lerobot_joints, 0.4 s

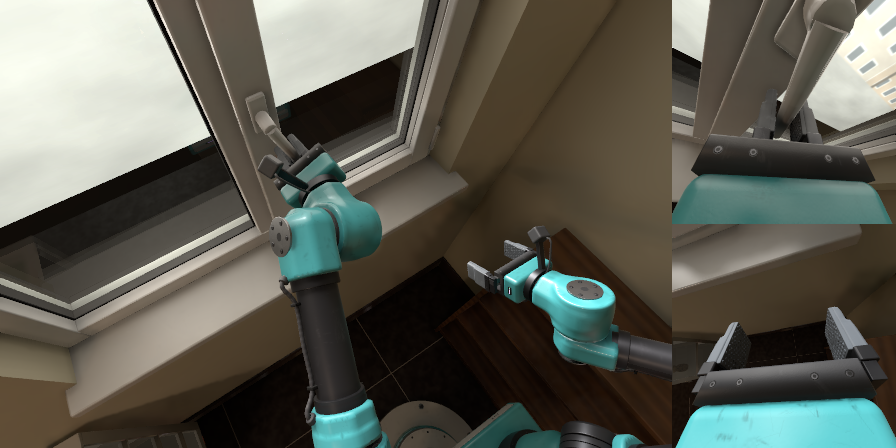R joints -23 -10 136 -85 30 -94, 476 -210 1258, 81 1 -59, -3 -100 -6, 94. L joints -23 31 49 126 -28 59, 782 81 1490, 99 -4 -11, 1 -91 42, 20. Camera 409 215 1957, 40 -24 -88, -52 -85 -1
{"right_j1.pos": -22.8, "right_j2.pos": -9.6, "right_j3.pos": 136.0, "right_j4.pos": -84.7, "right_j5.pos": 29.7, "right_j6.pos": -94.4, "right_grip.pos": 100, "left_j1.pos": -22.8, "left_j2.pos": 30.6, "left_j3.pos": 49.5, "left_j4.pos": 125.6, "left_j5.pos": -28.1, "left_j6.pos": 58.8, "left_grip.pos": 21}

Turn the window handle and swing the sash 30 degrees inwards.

{"right_j1.pos": -22.8, "right_j2.pos": -9.6, "right_j3.pos": 136.0, "right_j4.pos": -84.6, "right_j5.pos": 29.6, "right_j6.pos": -94.5, "right_grip.pos": 100, "left_j1.pos": -25.0, "left_j2.pos": 33.5, "left_j3.pos": 42.8, "left_j4.pos": 131.4, "left_j5.pos": -27.9, "left_j6.pos": 86.3, "left_grip.pos": 0}
